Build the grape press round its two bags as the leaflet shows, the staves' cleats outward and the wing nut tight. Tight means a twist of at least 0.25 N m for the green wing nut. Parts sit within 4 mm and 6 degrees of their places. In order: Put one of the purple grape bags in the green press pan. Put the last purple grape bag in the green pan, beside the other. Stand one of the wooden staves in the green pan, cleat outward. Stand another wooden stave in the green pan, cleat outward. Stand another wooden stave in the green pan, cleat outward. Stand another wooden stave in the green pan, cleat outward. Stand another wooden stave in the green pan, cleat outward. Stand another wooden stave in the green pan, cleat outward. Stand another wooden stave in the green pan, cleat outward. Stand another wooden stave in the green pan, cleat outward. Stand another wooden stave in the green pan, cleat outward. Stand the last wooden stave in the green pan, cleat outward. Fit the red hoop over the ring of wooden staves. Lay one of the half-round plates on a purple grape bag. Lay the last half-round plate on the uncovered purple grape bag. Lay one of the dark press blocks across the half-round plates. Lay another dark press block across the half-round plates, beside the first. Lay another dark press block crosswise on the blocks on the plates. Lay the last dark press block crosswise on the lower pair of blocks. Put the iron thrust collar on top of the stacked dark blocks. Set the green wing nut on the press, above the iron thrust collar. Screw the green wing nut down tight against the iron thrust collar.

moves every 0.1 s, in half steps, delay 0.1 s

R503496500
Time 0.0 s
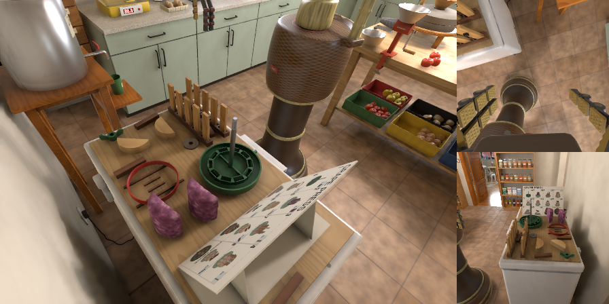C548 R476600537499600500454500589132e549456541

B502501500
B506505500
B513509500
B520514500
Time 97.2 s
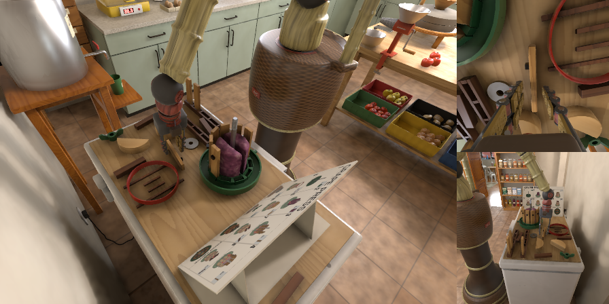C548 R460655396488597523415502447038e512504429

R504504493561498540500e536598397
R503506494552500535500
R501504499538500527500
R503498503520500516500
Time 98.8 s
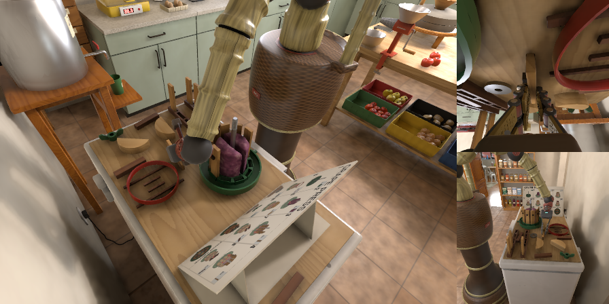C548 R461658394463571561415500448011e522526407

hold
hold
R500494503
R500484503497500500500
R500470503496500499500
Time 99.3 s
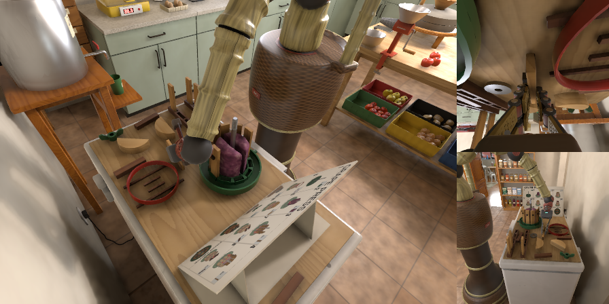C548 R461658394463571561415501448011e522526407

R500462506484500491500
R499460507470500480500
R498460511452500469500
R498460514442502462500
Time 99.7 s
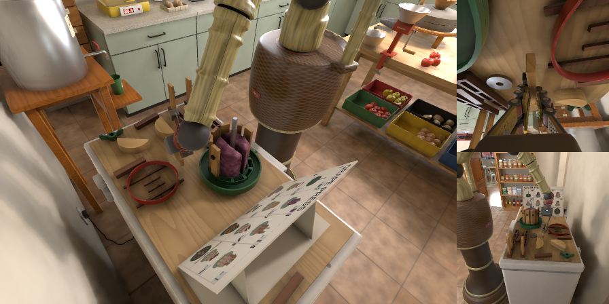C548 R461652395467578553415500447011e521515412

R496462513436502460500
R495466512436502460500
R493474510441500461500
R492482509444500464500
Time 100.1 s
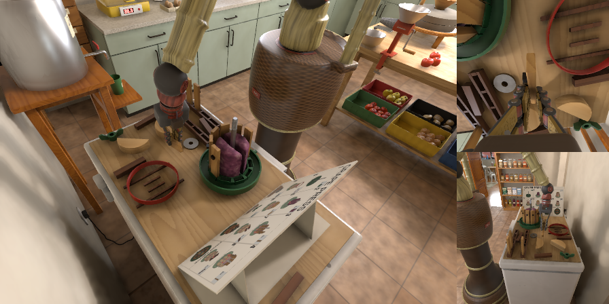C548 R460645397493599511415500447011e512493435

R493492510444502464500
R493496510441502464500
R495502512436500463500
R495508509435500461500
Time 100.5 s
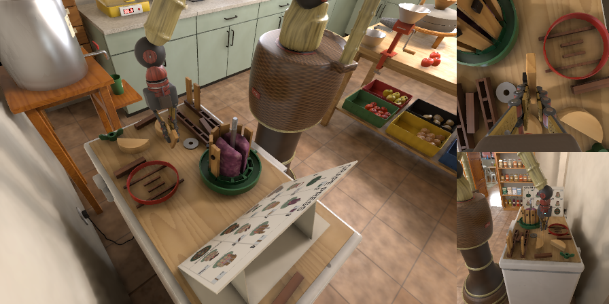C548 R459644399514597478415501448011e504494447

R493510507439502465500
R495510506451502473500
R499506504468502484500
R503502503486500492500
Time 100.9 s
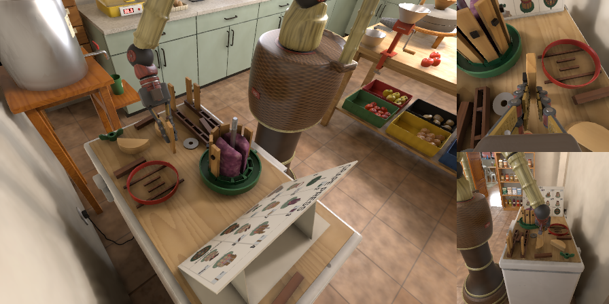C548 R457646400535576444415500448011e491508460

hold
hold
hold
R501502501
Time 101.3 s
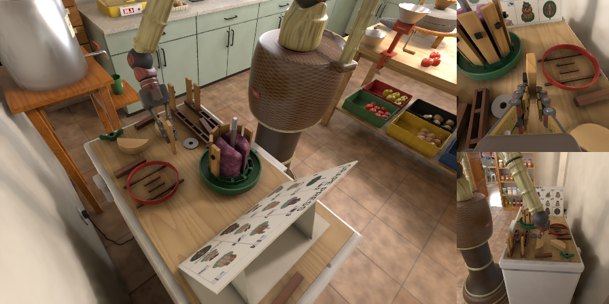C548 R457647400537571440415500448011e489512461

R501508501499500501500
R503512500
R503510500500500503533
R501504501
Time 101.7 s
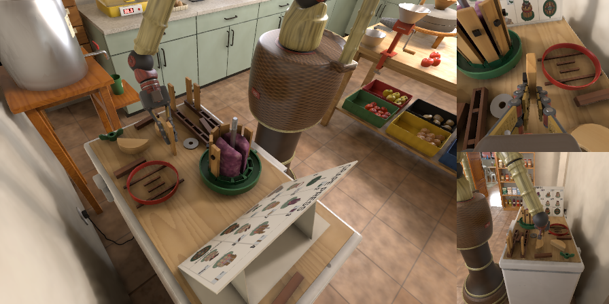C548 R457649400537571439415499448011e489514461

R501500501
hold
hold
hold
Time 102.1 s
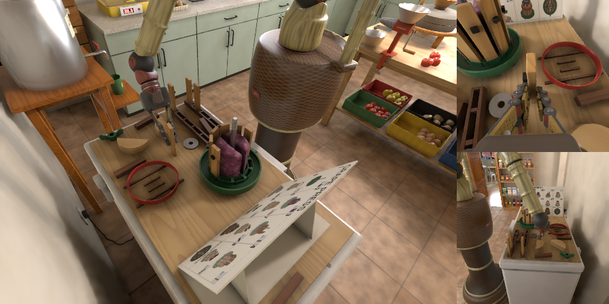C548 R457650400536571440415499447014e489514461

hold
hold
hold
hold
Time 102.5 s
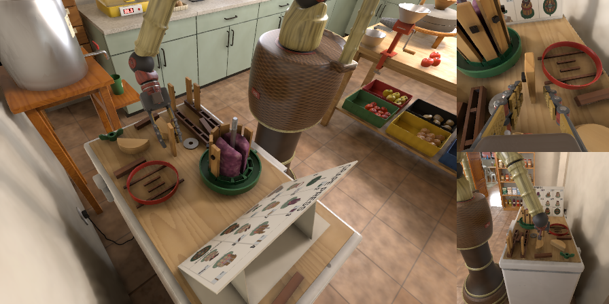C548 R457650400536571440415499447044e489514461

R501494501
R503486500510500504500
R504474498522500512500
R507462496533500520500
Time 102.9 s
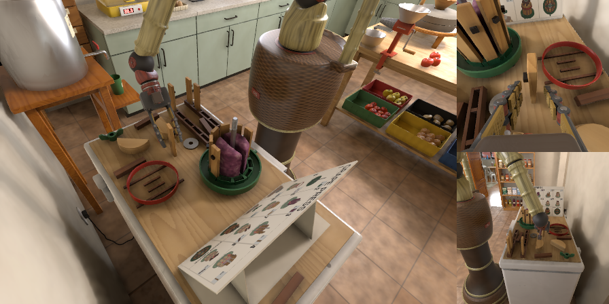C548 R457649400536573441415499448044e489512461

R508456494540500524500
R510452493545500525500
R507450493548500528500
R505452491548500528500
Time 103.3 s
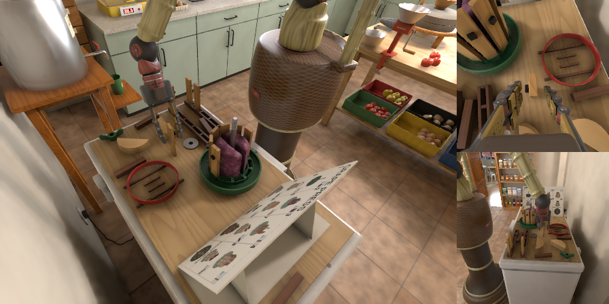C548 R459642399523589462415500448044e500496453

R504452490548498528500
R504460493542500525500
R503466494532500522500
R503480500519500512500
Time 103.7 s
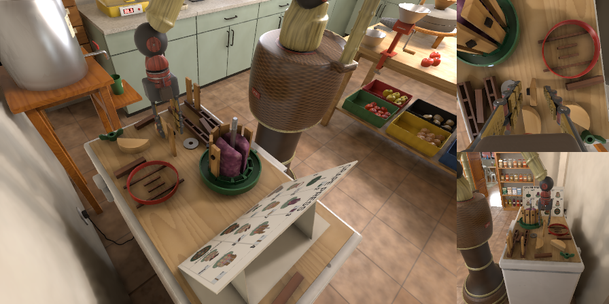C548 R459633397505599491415500448044e512484443

hold
hold
hold
hold
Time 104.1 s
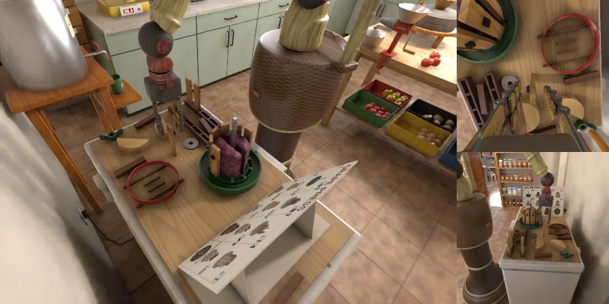C548 R460631396500600500415500448044e515483441

R503496503
hold
R503496506
R503496506
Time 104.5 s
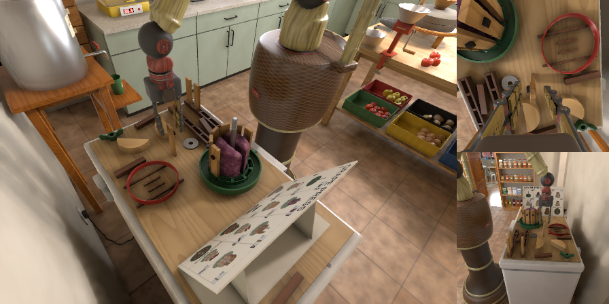C548 R460631396500600500415500448044e515483441

hold
hold
hold
R500496503500498500473
R499496504500498500460
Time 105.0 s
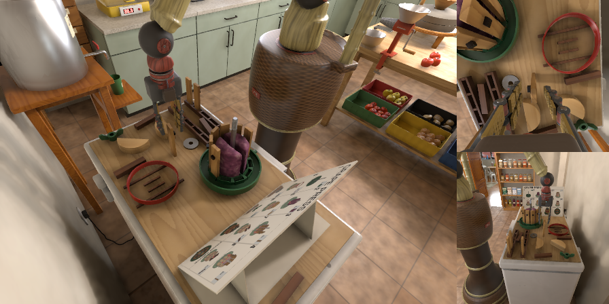C548 R460631397500600500415500447044e515483441

R497496506500498500460
R499498504500500500460
R500496503500500500460
hold
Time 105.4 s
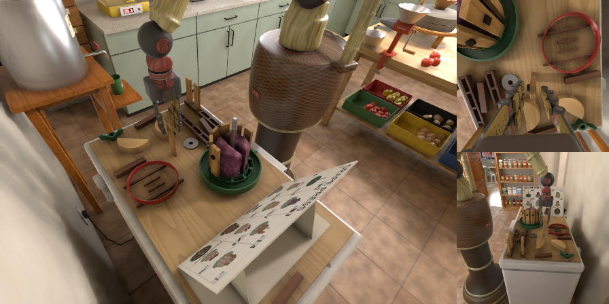C548 R460631397500600500415500447030e514483441

hold
hold
hold
hold
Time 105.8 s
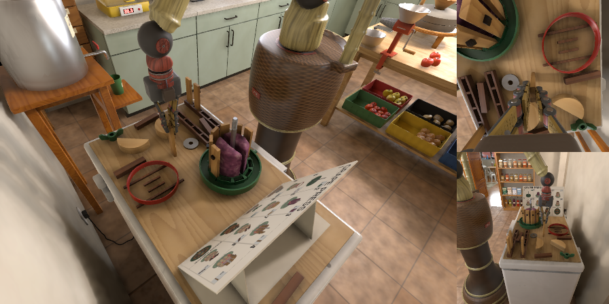C548 R460631397500600500415500447011e515483441

hold
R502494504
R502478504
R501458501
R505452494500508500500
